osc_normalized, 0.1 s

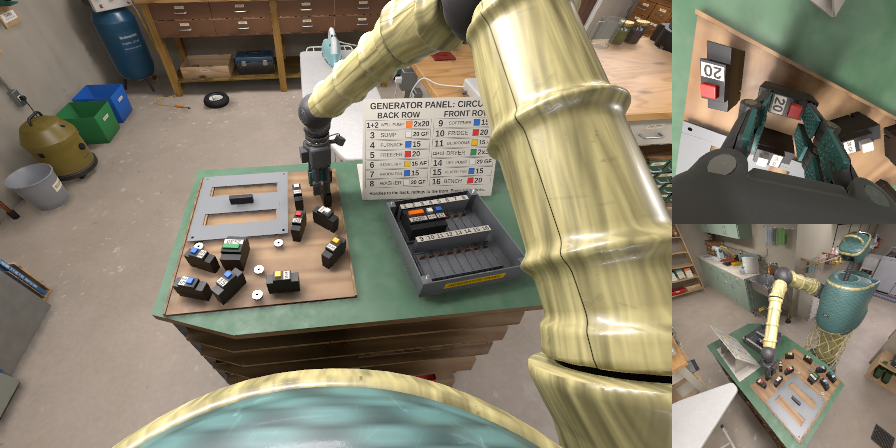R 840 34 959, -1 0 -100, -97 -25 1, 41. Base. Head -1 48. Camera 129 -2 1566, 67 -1 -74, -2 -100 0

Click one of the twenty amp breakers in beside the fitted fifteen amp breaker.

[0.000, 0.000, 0.056, 0.000, 0.000, 0.000, 0.44, 0.000, 0.000, 0.000, 0.000, 0.000]
